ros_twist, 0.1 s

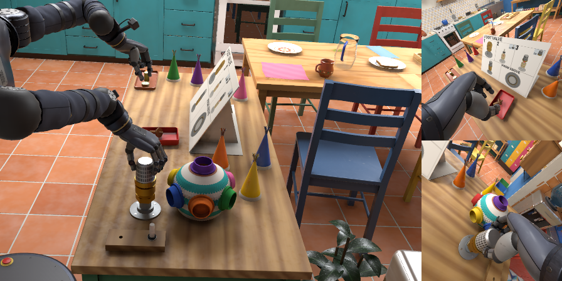R 532 -45 953, 0 0 -100, 98 19 0, 42, tips 15 19 124, 21 76 125, 4 75 125, -12 71 122, -28 73 110. L 459 311 1073, 33 -14 -93, -38 -92 0, 16, tips 15 -25 124, 15 -69 126, 7 -44 74, -10 -40 66, -21 -38 59. Base. Camera 742 -1024 1615, -3 87 -50, 99 8 7

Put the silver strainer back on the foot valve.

right_twist: {linear: {x: 0.003, y: 0.001, z: -0.001}, angular: {x: -0.02, y: -0.02, z: -2.08}}
right_gripper: {position: 0.027}
right_thumb: {thumb_x: 0.000, thumb_y: 0.000, thumb_z: 0.000}
right_index: {index_x: 0.000, index_y: 0.000, index_z: 0.000}
right_middle: {middle_x: 0.000, middle_y: 0.000, middle_z: 0.000}
right_ring: {ring_x: 0.000, ring_y: 0.000, ring_z: 0.000}
right_little: {little_x: 0.000, little_y: 0.000, little_z: 0.000}
left_twist: {linear: {x: 0.000, y: 0.000, z: 0.000}, angular: {x: 0.00, y: 0.00, z: 0.00}}
left_gripper: {position: 0.016}
left_thumb: {thumb_x: 0.000, thumb_y: 0.000, thumb_z: 0.000}
left_index: {index_x: 0.000, index_y: 0.000, index_z: 0.000}
left_middle: {middle_x: 0.000, middle_y: 0.000, middle_z: 0.000}
left_ring: {ring_x: 0.000, ring_y: 0.000, ring_z: 0.000}
left_little: {little_x: 0.000, little_y: 0.000, little_z: 0.000}
cmd_vel: {linear: {x: 0.000, y: 0.000}, angular: {z: 0.00}}
